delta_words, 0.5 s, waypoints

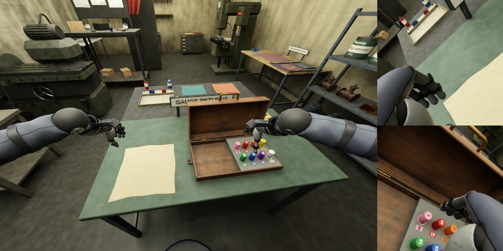R 272 419 370, 0 100 0, -1 0 100, 96, tips 15 -11 123, 21 103 125, 4 103 125, -12 105 122, -28 99 105. L -305 415 369, 0 100 0, 0 0 -100, 38, tips 14 -20 124, 21 -74 126, 4 -73 125, -13 -74 122, -28 -76 110. Base. Head 0 42. Camera 682, 0 67 74, 100 0 0

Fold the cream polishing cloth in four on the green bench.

R left 180 down 61 away 16 ccw 3 close 27t500516501i500484500m500483500r500483499l500491504 L left 40 down 84 away 3 ccw 4 open 27t501514500i500486500m500486500r500486500l500487500 B500500500 E501500
